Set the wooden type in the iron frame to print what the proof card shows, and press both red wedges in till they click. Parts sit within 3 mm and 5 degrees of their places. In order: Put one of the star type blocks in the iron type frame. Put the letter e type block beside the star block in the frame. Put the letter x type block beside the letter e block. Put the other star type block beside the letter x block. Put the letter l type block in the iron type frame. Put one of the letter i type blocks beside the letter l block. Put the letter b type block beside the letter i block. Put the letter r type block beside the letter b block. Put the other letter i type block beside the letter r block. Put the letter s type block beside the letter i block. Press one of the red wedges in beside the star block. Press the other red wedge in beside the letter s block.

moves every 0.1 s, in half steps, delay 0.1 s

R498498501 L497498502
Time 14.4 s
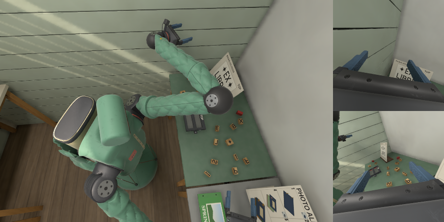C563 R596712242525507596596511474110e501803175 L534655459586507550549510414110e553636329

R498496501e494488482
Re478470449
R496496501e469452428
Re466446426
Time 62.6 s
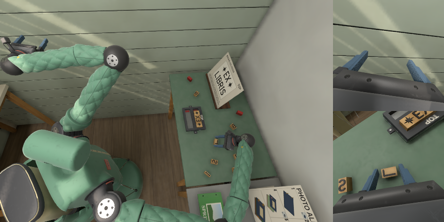C563 R595771325438576519529500596056e570721202 L322655433503507600599510496110e442637380

R497496500500500500460
R498498501500500500460
R498498501500500500490
R496480501500500500490
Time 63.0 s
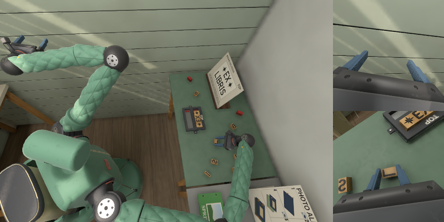C563 R595771325438576519529500596041e571721202 L322655433503507600599510496110e442637380

R494448502500502500490
R483428510500512500500
R465430523502524499500e496474488
R451448531503534498500e495480479
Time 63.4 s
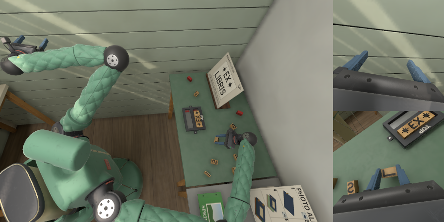C563 R592760327440576525537500593041e570717199 L322655433503507600599510496110e442637380

R448470533503538498500
R449490535503540500500
R450494537503540500500
R447496536503540498500
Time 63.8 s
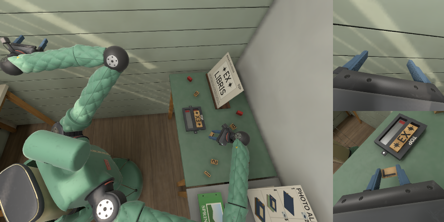C563 R583756334448576539559498581041e568716194 L322655432503507600599510496110e442637380

R447496536503538498500
R446498535503540498500e496490488
R449498535503540498500e497484492
R447496536503540498500
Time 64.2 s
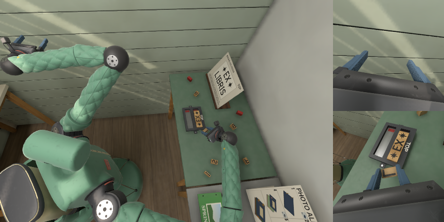C563 R571756342465576555581495558041e566713188 L322654433503507600599510496110e442637380

R447498536502538496500
R449496535500538497500
R447494536500540497500
R449498532500538497500
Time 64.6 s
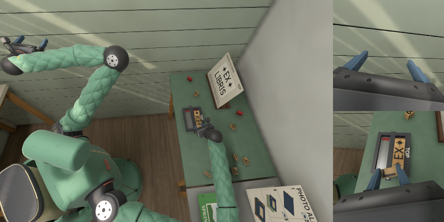C563 R562756349481576562593494537041e566710189 L322655433503507600599510496110e443637380

R449502532502538496500e504466536
R459512525500530497500e506474538
R473528517500518500500e507492530
R488530507500508500500
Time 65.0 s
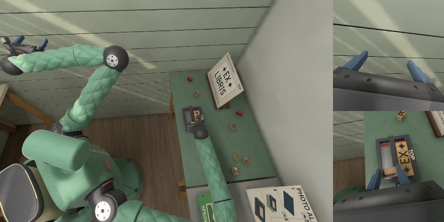C563 R553759355498576565599491513041e567703195 L322655433503507600599510496110e443637380

R496516501
hold
hold
hold
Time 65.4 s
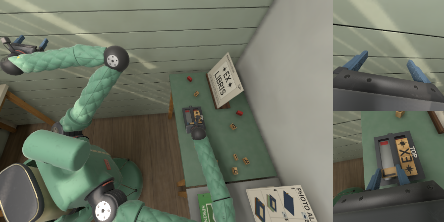C563 R553762355499576565599491512041e567703195 L323655432503507600599510496110e443637380

hold
R496510498500502500500
R496520495
R498518497
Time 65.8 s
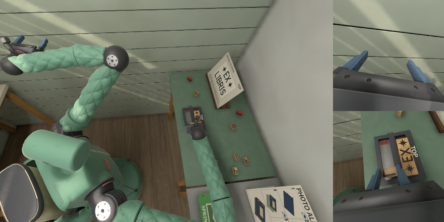C563 R553763355499576565599491511041e567704195 L322655433503507600599510496110e443637380

R499508498
R494502499
R493500498
R494502499499500506500
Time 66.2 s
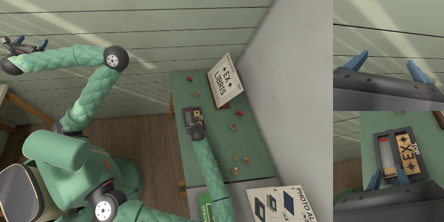C563 R553766355499576565599491511041e567705195 L322655433503507600599510496110e443637380

R497504500498500511500
R499508498499500513500
R499512498498500511500
R499510498
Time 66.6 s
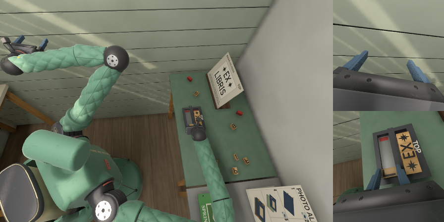C563 R553768354494576565599499511041e568707195 L322655433503507600599510496110e443637380

hold
R496498498
hold
hold
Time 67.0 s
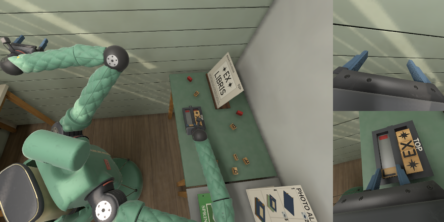C563 R553769354493576565599500511041e568708195 L322655433503507600599510496110e443637380

hold
R497498500500500500515
hold
hold
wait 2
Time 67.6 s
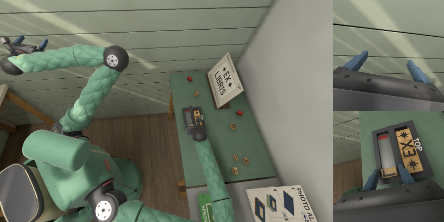C563 R553769354493576565599500511056e568708194 L322655433503507600599510496110e443637380

hold
R498478497
R500448493500502500500e496482495
R506430471500508500500e489476471
R514436435498518501500e479484441
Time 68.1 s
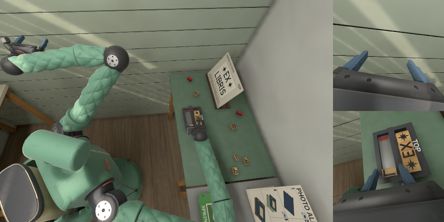C563 R553765354493576565599500510056e567706193 L323655433503507600599510496110e443637380

R522458405497528500500
R528476390497532500500
R529492387497534500500
R530498389496534501500e459526406
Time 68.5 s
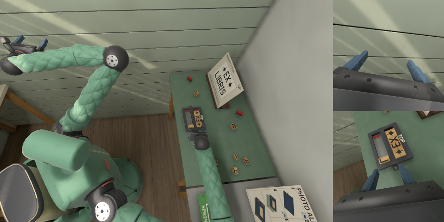C563 R558755336505577564600500493056e561705175 L322655432503507600599510496110e443637380

R528500390496532501500e454528407
R527498388496532501500e450532408
R529498387496534501500e446536410
R529496387496534501500
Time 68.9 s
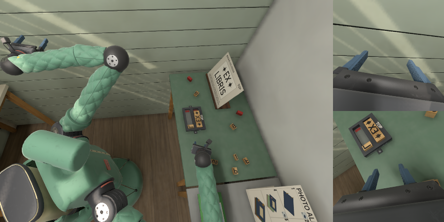C563 R564756312519578559595500469056e550712154 L322655433503507600599510496110e443637380

R529498387496534501500
R531498383496534501500
R528504390497532502500
R527512395498532501500
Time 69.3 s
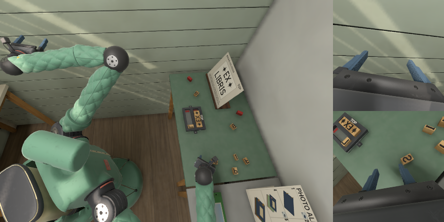C563 R571756285533580550583500445056e533724132 L322655432503507600599510496110e443637380

R520524419497524500500
R510534456497512500500
R504532485
R500516497500502500500
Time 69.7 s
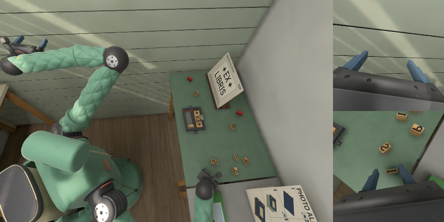C563 R575762271539581544575500434056e525729125 L322655432503507600599510496110e443638380

R497502500
hold
hold
hold
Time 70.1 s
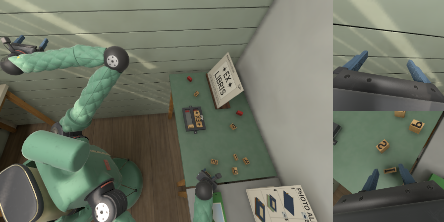C563 R575763271540580544574500433056e525729124 L322655433503507600599510496110e443638380

R502514506
R507532510
R506536508
R501530504500502500500
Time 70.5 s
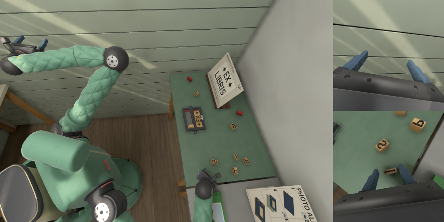C563 R576766272540581544574500433056e526729125 L322655433503507600599510496110e443638380

R497514500
hold
hold
hold
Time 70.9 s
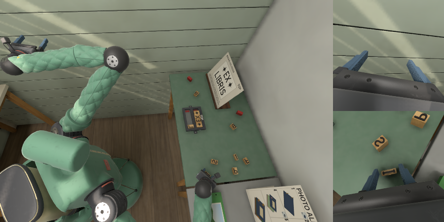C563 R576771272540581544574500432056e526729126 L322655432503507600599510496110e443638380

R498496501500500500460
R498496501500500500460
R497496500499500498460
R497496500499500498460
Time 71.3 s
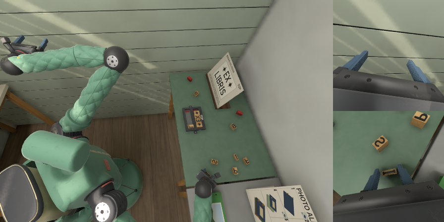C563 R577771272540581544574500432041e526729126 L322655433503507600599510496110e443638380

R496496501500500500490
R496498501500500500490
R498492501500500500490
R498466504500498500500
R494438512500496500500
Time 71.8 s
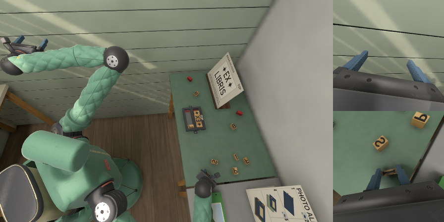C563 R576770272540581544574500433041e526729126 L322655433503507600599510496110e443638380

R486426538499490498500
R478430568499482498500
R473450592499474498500
R470472604499470498500e568448579
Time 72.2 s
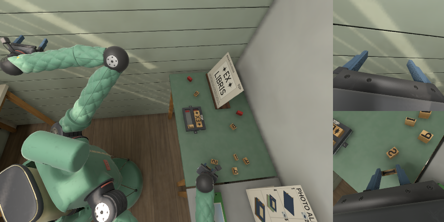C563 R574756282536581547580499440041e532725131 L322655432503507600599510496110e443638380

R468488608498470497500e569446583
R465490608499470496500e565446591
R463498609500470497500e561454594
R467496606500470497500e557458597
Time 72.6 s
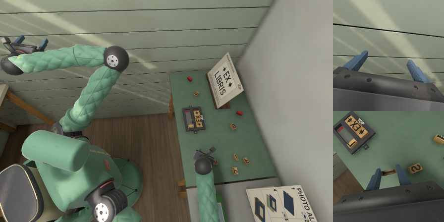C563 R568754305527581552591496459041e546714148 L322655433503507600599510496110e443637380

R468496608500470497500e554462604
R466496609500470497500e550466602
R466496609500470497500e547468607
R465494608499470496500e542472608
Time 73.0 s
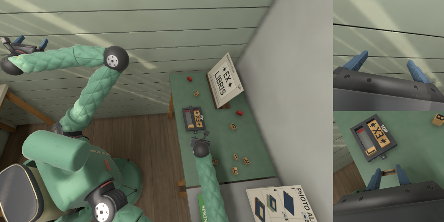C563 R561755328516581557598495479041e557705168 L322655433503507600599510496110e443637380

R465496608501468494500e537478612
R465498605502470496500e531480606
R469506600502472499500
R472518587500476497500
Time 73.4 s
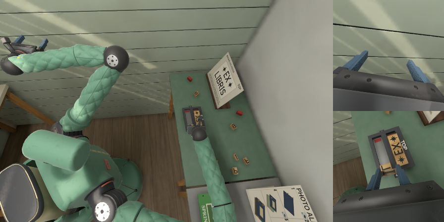C563 R554755353504581559600492504041e566699195 L322655433503507600599510496110e443637380

R480532557500484497500
R489534525502492499500
R495522504
hold
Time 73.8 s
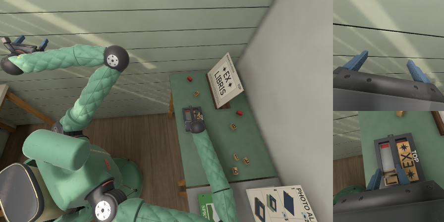C563 R552762360500580560599491511041e569701204 L322655433503507600599510496110e443637380

hold
R498498501
R498498501
hold
